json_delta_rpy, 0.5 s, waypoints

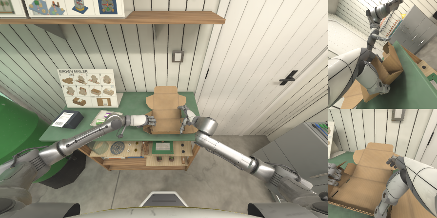R 577 -96 88, 16 54 -83, 99 -5 16, 104, tips 6 -38 115, 25 139 115, 7 140 115, -11 140 111. L 560 96 55, 35 -40 -85, -1 91 -42, 52, tips 13 -15 134, 25 -84 135, 6 -82 135, -11 -78 131. Base. Head 0 48. Camera 134 0 694, 67 0 -74, 0 -100 0

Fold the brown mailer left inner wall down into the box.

{"right": {"position": {"x": 0.8, "y": 0.5, "z": -0.3}, "rotation": {"roll": 0.0, "pitch": 0.0, "yaw": 0.9}, "thumb": {"thumb_x": -0.4, "thumb_y": 0.7, "thumb_z": 0.9}, "index": {"index_x": -0.1, "index_y": 0.0, "index_z": -0.1}, "middle": {"middle_x": -0.1, "middle_y": -0.2, "middle_z": 0.7}, "ring": {"ring_x": 0.1, "ring_y": 0.0, "ring_z": -0.1}}, "left": {"position": {"x": -3.7, "y": -0.2, "z": -6.6}, "rotation": {"roll": 0.0, "pitch": -4.1, "yaw": 0.0}, "grip": 0.47, "thumb": {"thumb_x": 0.1, "thumb_y": -2.8, "thumb_z": -0.1}, "index": {"index_x": -0.3, "index_y": 0.7, "index_z": 0.0}, "middle": {"middle_x": 0.0, "middle_y": -0.1, "middle_z": 0.0}, "ring": {"ring_x": 0.0, "ring_y": 0.1, "ring_z": 0.0}}, "base": {"forward": 0.0, "left": -0.1, "turn_left": 0.0}}
